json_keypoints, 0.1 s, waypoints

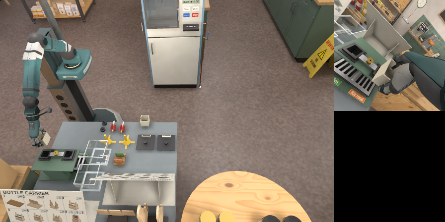R 90 -664 1002, 0 -1 -100, 2 -100 1, 53, tips 15 12 124, 23 79 125, 7 80 125. Base. Camera 916 -1320 2067, -8 64 -76, 100 6 -5
{"arm": {"points": [89.9, -663.2, 1122.1, 89.0, -628.2, 1001.7, 90.7, -700.7, 1002.5], "thumb": [15.0, 11.9, 124.5], "index": [23.5, 79.3, 125.0], "middle": [6.6, 79.5, 124.9]}, "base": [0.0, 0.0, 0.000]}

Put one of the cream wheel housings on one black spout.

{"arm": {"points": [89.5, -693.1, 1097.0, 88.9, -665.1, 976.8, 90.1, -722.6, 977.2], "thumb": [16.1, 32.8, 121.4], "index": [22.6, 69.2, 123.6], "middle": [6.4, 69.3, 122.5]}, "base": [0.0, 0.0, 0.001]}
